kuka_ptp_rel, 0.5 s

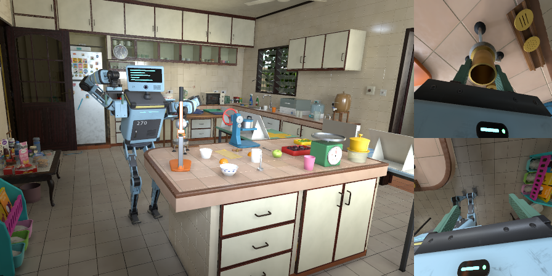R joints 29 131 30 107 139 -100 32, 355 -349 393, 0 0 -100, 0 -100 0, 110. L joints 138 24 -112 85 -71 79 86, 562 129 134, 1 0 -100, -51 86 0, 50. Torso joints 385. Base. Camera 2517 -890 603, -82 53 -21, 54 84 3

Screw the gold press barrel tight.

R: PTP_REL {A1 0.10, A2 -0.04, A3 0.00, A4 -0.02, A5 0.01, A6 -0.08, A7 -0.02}
L: PTP_REL {A1 -2.84, A2 1.09, A3 4.60, A4 0.40, A5 -3.45, A6 2.69, A7 -53.49}
L: GRIP(42.2)
